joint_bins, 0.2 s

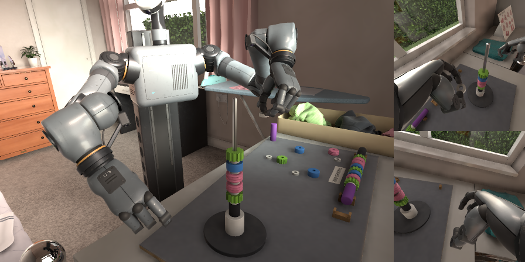R joints 54 39 -18 59 68 -74 7, 739 -278 172, -16 39 -91, 98 18 -9, 30, tips 17 14 108, 27 78 109, 6 44 74, -13 40 67. L joints 59 33 -27 91 58 -84 47, 673 49 302, -15 -39 -91, -98 17 9, 9, tips 16 -28 108, 25 -61 109, 6 -45 63, -13 -42 57. Torso joints 610. Base. Camera 1146 -368 489, -85 40 -34, 44 89 -5

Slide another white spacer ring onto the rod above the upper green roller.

128 128 128 128 128 128 128 79 128 128 128 128 128 128 128 128 128 128 128 128 156 113 121 99 126 126 132 0 128 128 128 128 128 128 128 128 128 128 128 128 128 128 128 128
